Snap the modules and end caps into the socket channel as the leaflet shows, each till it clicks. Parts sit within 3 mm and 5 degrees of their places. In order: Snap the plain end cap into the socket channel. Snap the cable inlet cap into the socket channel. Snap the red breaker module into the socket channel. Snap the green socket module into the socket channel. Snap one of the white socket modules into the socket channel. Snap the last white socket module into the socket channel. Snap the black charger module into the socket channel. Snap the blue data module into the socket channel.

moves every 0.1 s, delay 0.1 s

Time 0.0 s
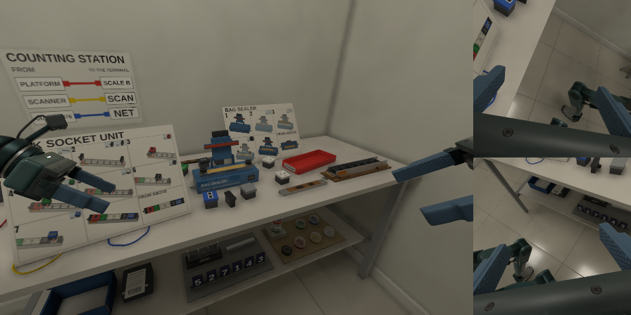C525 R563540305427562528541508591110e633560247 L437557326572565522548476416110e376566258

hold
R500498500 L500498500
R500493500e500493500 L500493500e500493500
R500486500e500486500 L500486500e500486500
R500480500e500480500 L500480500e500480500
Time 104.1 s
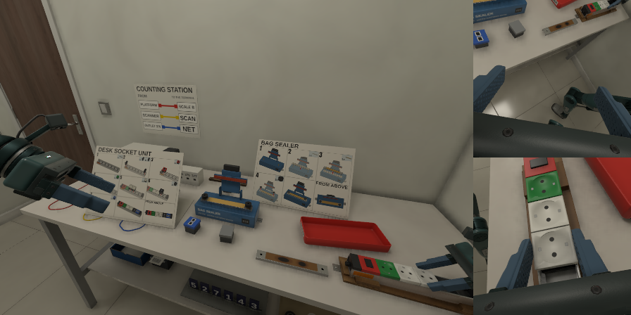C525 R628627334429566524530498595048e629561263 L437557326572565522548476416110e376566258

R499500499500500500514
hold
hold
hold
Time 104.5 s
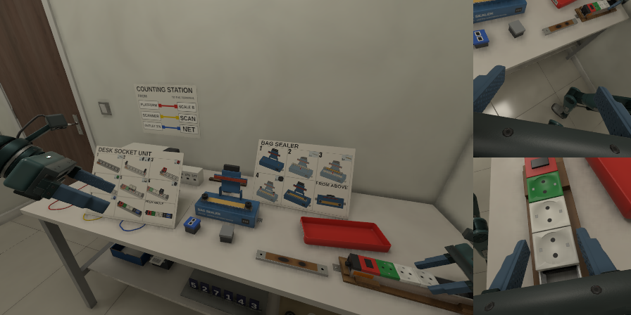C525 R628627334428565524530498595062e629561263 L437557326572565522548476416110e376566258

R501499500
R501494500
R500488500
R500484501499498498500
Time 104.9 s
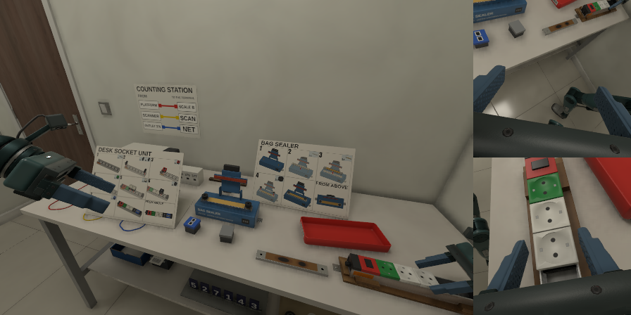C525 R628625334428565524530498595062e629561263 L437557326572565522548476416110e376566258

R500481502499495496500
R500479502498491494500
R501476503498488491500
R501476504498486489500
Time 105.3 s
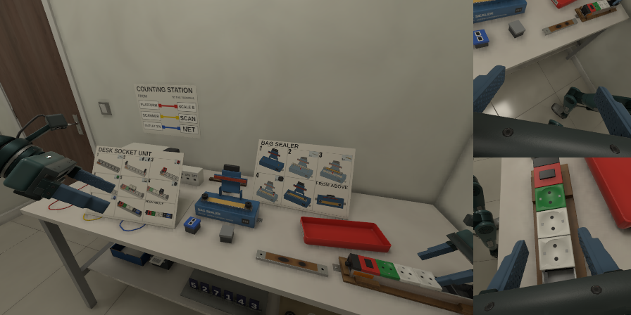C525 R628617334431571516521498598062e630557262 L437557326572565522548476416110e376566258

R502476504498485488500
R502478504498485488500
R502479504499485488500
R502480505500485488500
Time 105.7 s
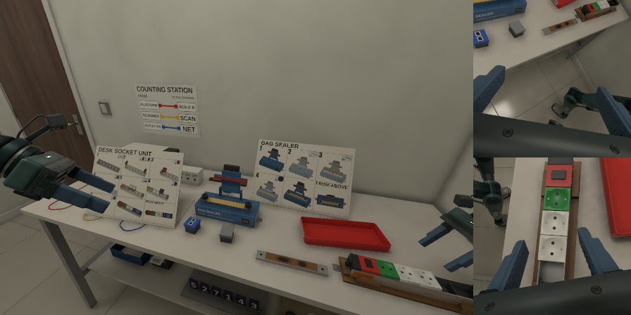C525 R629607336443582501500498600062e628554267 L437557326572565522548476416110e376566258

R502480505501484488500
R502481505501485489500
R502483504501487491500
R502487504501491493500
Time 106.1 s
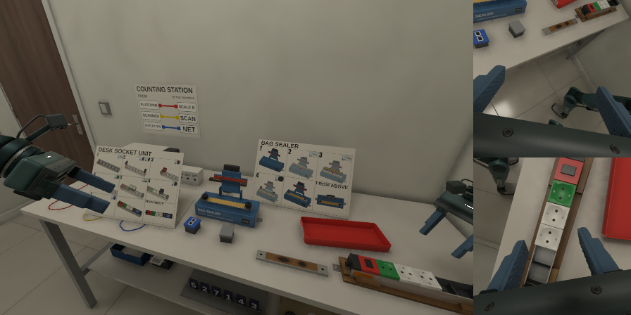C525 R630599337458591492478499598062e627550271 L437557326572565522548476416110e376566258

R501492502501494495500
R501496501
hold
hold
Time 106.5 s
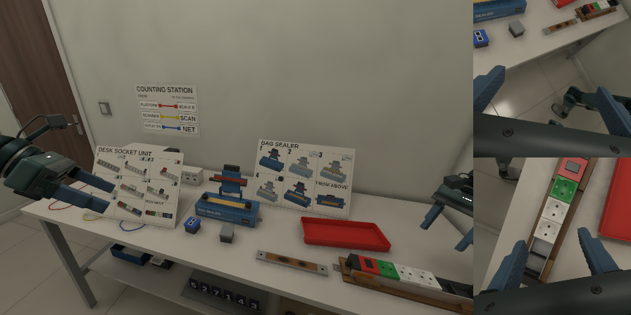C525 R631596338465593490471499596062e626549273 L437557326572565522548476416110e376566258

hold
B502500503
B506500510
B512500520
R499501501 B518500532
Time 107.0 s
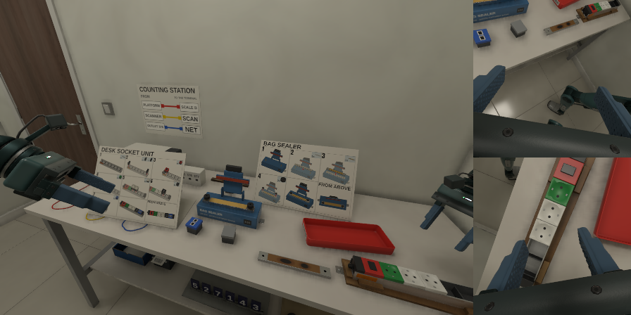C525 R630596338464593490471499596062e626549271 L437557327572565522548476416110e376566258

B524500543
B529500552
B534500560
B538501568
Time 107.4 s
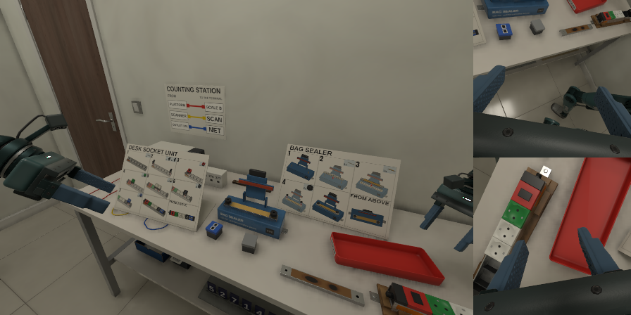C525 R630596338464593490471499596062e627549268 L437557326572565522548476416110e377566259

B542501574
B544501578
B545501580
B546502582
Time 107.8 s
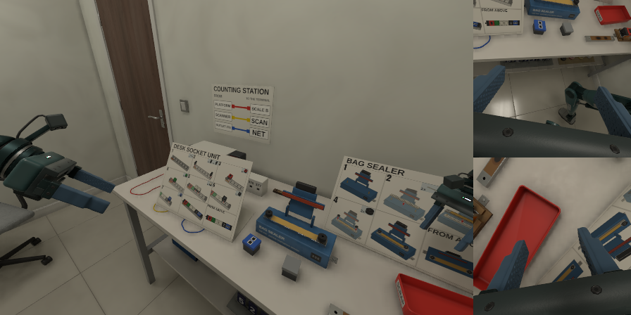C525 R630596338464593490471499596062e627549267 L437557326572565522548476416110e377566259

B546502582
B545502580
B543501576
B540501571
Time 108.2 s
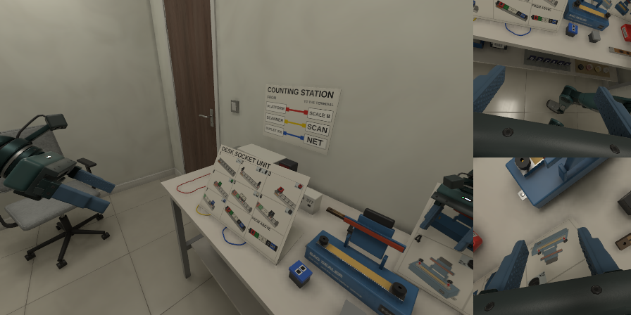C525 R630596338464593490471499596062e627549267 L437557326572565522548476416110e377566259

B536501564
B532501557
B527500548
B521500539
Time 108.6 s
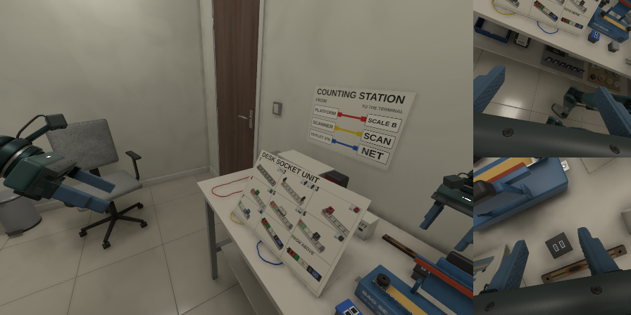C525 R630596338464593490471499596062e627549269 L437557326572565522548476416110e377566258

B515500528
B509500516
hold
hold
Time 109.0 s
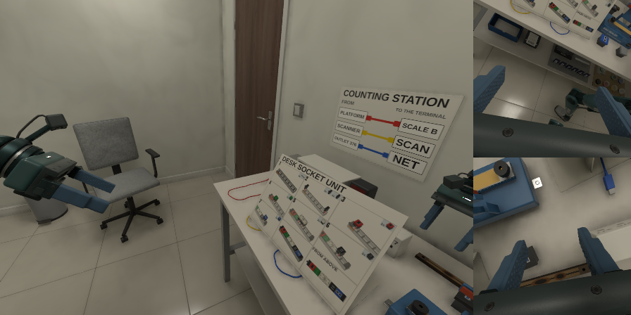C525 R630596338465593490471499596062e626549272 L437557326572565522548476416110e376566258

hold
hold
hold
R504505496500499500500
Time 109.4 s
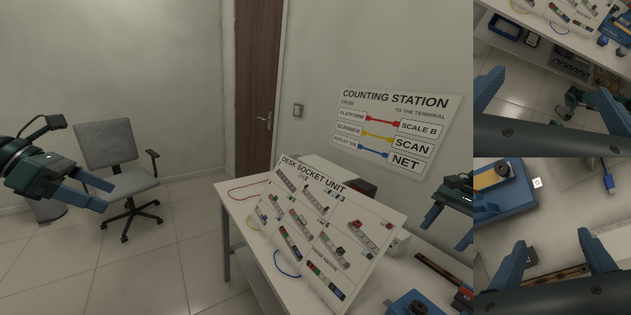C525 R630596338464593490471499596062e626549273 L437557326572565522548476416110e376566258

R509511491500497499500
R516520485500495499500
R521526481500493499500
R525532477500492498500
